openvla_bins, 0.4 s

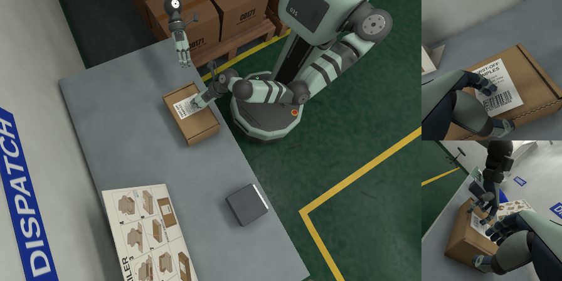R -98 -327 980, 8 62 78, 19 76 -62, 35, tips 12 15 105, 18 63 105, 4 63 105, -10 64 102. L -47 -172 984, -17 -8 98, 75 -66 7, 52, tips 13 -8 104, 20 -71 105, 5 -74 105, -8 -34 56. Base. Camera 977, 3 -31 -95

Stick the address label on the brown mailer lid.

128 128 128 128 128 128 111 128 128 128 128 128 128 128 128 128 128 128 128 130 127 129 128 128 128 226 128 134 128 128 123 128 128 120 127 128 128 128 128 128 128
